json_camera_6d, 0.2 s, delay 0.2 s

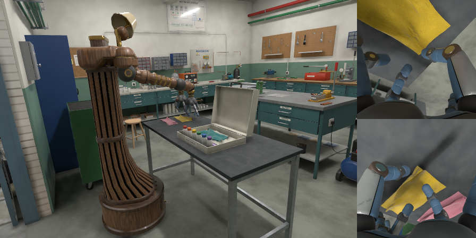R 139 -53 2213, 5 97 26, -93 14 -35, 44, tips 0 -32 179, 146 0 157, 0 32 178, -146 0 158. L 38 -97 2387, 5 96 26, -95 13 -29, 36, tips 0 28 179, 142 0 161, 0 -28 179, -146 0 157. Base. Camera 590, -5 -97 -26
{"right": {"position": [0.139, -0.053, 2.213], "rotation": [0.370, 0.220, -0.903, -0.928, 0.140, -0.346], "gripper": 0.044, "thumb": [0.000, -0.032, 0.179], "index": [0.146, 0.000, 0.157], "middle": [0.000, 0.032, 0.178], "ring": [-0.146, 0.000, 0.158]}, "left": {"position": [0.038, -0.097, 2.387], "rotation": [0.309, 0.231, -0.923, -0.950, 0.125, -0.287], "gripper": 0.036, "thumb": [0.000, 0.028, 0.179], "index": [0.142, 0.000, 0.161], "middle": [0.000, -0.028, 0.179], "ring": [-0.146, 0.000, 0.157]}, "base": [0.000, 0.000, 0.000]}

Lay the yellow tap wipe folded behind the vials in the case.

{"right": {"position": [0.137, -0.049, 2.214], "rotation": [0.370, 0.222, -0.902, -0.928, 0.140, -0.346], "gripper": 0.044, "thumb": [0.000, -0.033, 0.179], "index": [0.146, 0.000, 0.157], "middle": [0.000, 0.032, 0.179], "ring": [-0.146, 0.000, 0.158]}, "left": {"position": [0.039, -0.092, 2.388], "rotation": [0.309, 0.230, -0.923, -0.950, 0.125, -0.287], "gripper": 0.040, "thumb": [0.000, 0.030, 0.179], "index": [0.147, 0.000, 0.156], "middle": [0.000, -0.030, 0.179], "ring": [-0.147, 0.000, 0.157]}, "base": [0.000, 0.000, 0.000]}
